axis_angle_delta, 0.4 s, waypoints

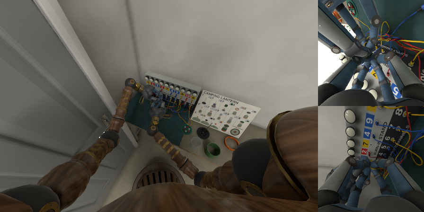R 659 -129 171, 92 -38 -11, 13 55 -83, 1, tips 0 -12 175, 11 0 174, 1 8 173, -9 1 173. L 696 -134 184, -14 -79 -60, -9 61 -79, 4, tips 0 14 178, 8 -2 178, -3 -10 179, -7 2 178. Base. Head -10 54. Camera 108 -13 903, 57 -11 -81, -18 -98 0

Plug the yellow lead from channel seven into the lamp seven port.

right position: 0.0 0.0 0.0; rotation: 0.74 -0.57 0.36 0.2; gripper: 0.0; thumb: 0.0 1.3 -0.8; index: -2.1 0.0 -1.4; middle: 0.0 -1.9 -1.3; ring: 2.0 0.0 -1.3
left position: -0.1 -0.1 0.0; rotation: -0.24 0.91 -0.35 0.1; gripper: 2.2; thumb: 0.0 0.7 0.1; index: 1.3 0.2 0.0; middle: 0.3 -1.1 -0.1; ring: -1.4 -0.2 0.1
base: 0.0 0.0 0.0
head: 0.0 -0.1
